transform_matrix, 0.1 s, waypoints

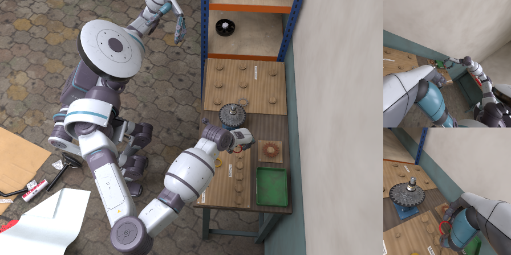R 672 -155 956, 0 0 -100, 85 52 0, 38, tips 21 27 153, 34 86 155, 9 84 154. L 296 269 1151, -40 -86 -32, -91 35 20, 119, tips 21 14 152, 30 -130 154, 6 -130 154. Base. Camera 604 -827 2341, -9 47 -88, 99 14 -2
right matrix: -0.521 0.854 0.004 0.672 0.854 0.521 0.001 -0.155 -0.001 0.003 -1.000 0.956; gripper: 0.038; thumb: 0.021 0.027 0.153; index: 0.034 0.086 0.155; middle: 0.009 0.084 0.154
left matrix: 0.057 -0.915 -0.400 0.296 -0.367 0.354 -0.860 0.269 0.928 0.196 -0.316 1.151; gripper: 0.119; thumb: 0.021 0.014 0.152; index: 0.030 -0.130 0.154; middle: 0.006 -0.130 0.154
base: 0.000 0.000 0.000

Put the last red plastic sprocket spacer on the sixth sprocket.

right matrix: -0.711 0.703 -0.002 0.648 0.703 0.711 0.008 -0.022 0.007 0.004 -1.000 1.017; gripper: 0.023; thumb: 0.022 0.032 0.153; index: 0.034 0.084 0.155; middle: 0.009 0.082 0.154
left matrix: 0.057 -0.915 -0.399 0.296 -0.366 0.353 -0.861 0.269 0.929 0.195 -0.315 1.151; thumb: 0.021 0.013 0.152
